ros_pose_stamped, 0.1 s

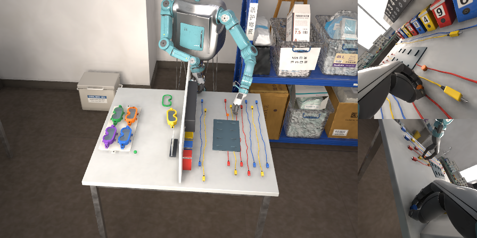R 360 178 16, 16 -11 -98, 55 83 0, 13, tips 15 31 124, 21 59 125, 4 60 125. L 474 519 16, 0 0 -100, -100 0 0, 12, tips 16 -35 124, 21 -62 125, 4 -62 125. Base. Camera 2472 1113 1483, -71 -37 -60, -46 89 1
right_pose: {position: {x: 0.3599, y: 0.1777, z: 0.0161}, orientation: {x: 0.286, y: 0.953, z: -0.028, w: 0.091}}
right_gripper: {position: 0.0134}
right_thumb: {thumb_x: 0.0153, thumb_y: 0.0312, thumb_z: 0.1240}
right_index: {index_x: 0.0210, index_y: 0.0593, index_z: 0.1251}
right_middle: {middle_x: 0.0043, middle_y: 0.0600, middle_z: 0.1250}
left_pose: {position: {x: 0.4739, y: 0.5194, z: 0.0155}, orientation: {x: 0.709, y: -0.706, z: 0.002, w: 0.001}}
left_gripper: {position: 0.0121}
left_thumb: {thumb_x: 0.0156, thumb_y: -0.0349, thumb_z: 0.1241}
left_index: {index_x: 0.0208, index_y: -0.0621, index_z: 0.1250}
left_middle: {middle_x: 0.0040, middle_y: -0.0619, middle_z: 0.1252}
base: {forward: 0.0000, left: 0.0000, turn_left: 0.000}

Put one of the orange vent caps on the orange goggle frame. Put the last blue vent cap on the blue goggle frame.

right_pose: {position: {x: 0.3599, y: 0.1773, z: 0.0152}, orientation: {x: 0.286, y: 0.953, z: -0.029, w: 0.091}}
right_gripper: {position: 0.0000}
right_thumb: {thumb_x: 0.0163, thumb_y: 0.0392, thumb_z: 0.1220}
right_index: {index_x: 0.0210, index_y: 0.0568, index_z: 0.1239}
right_middle: {middle_x: 0.0038, middle_y: 0.0596, middle_z: 0.1243}
left_pose: {position: {x: 0.4740, y: 0.5195, z: 0.0157}, orientation: {x: 0.709, y: -0.705, z: 0.002, w: 0.001}}
left_gripper: {position: 0.0000}
left_thumb: {thumb_x: 0.0153, thumb_y: -0.0404, thumb_z: 0.1224}
left_index: {index_x: 0.0205, index_y: -0.0584, index_z: 0.1239}
left_middle: {middle_x: 0.0042, middle_y: -0.0598, middle_z: 0.1243}
base: {forward: 0.0000, left: -0.0003, turn_left: 0.000}
